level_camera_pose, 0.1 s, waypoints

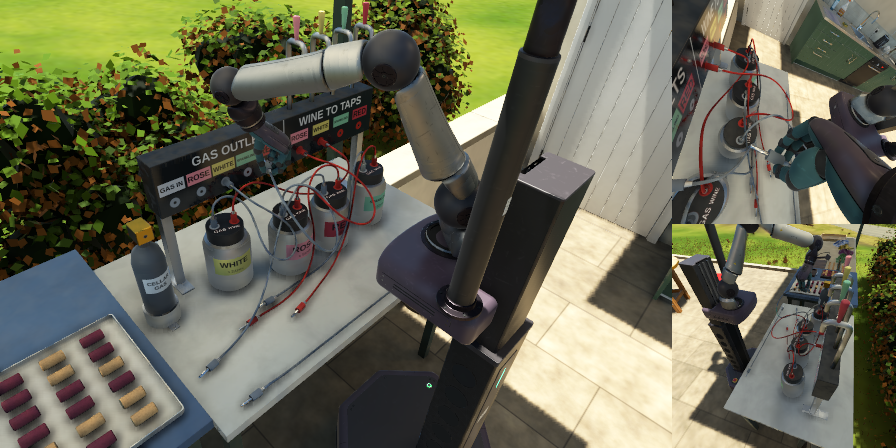R -133 586 949, -17 99 0, 94 16 29, 10, tips 15 34 124, 24 60 125, 5 57 125, -10 43 56, -22 41 51. Base. Camera 993, 3 62 78, 100 -5 0
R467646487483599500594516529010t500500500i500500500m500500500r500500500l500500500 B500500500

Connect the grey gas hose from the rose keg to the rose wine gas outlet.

R447658480480598494584520551000t504527489i497487495m500488494
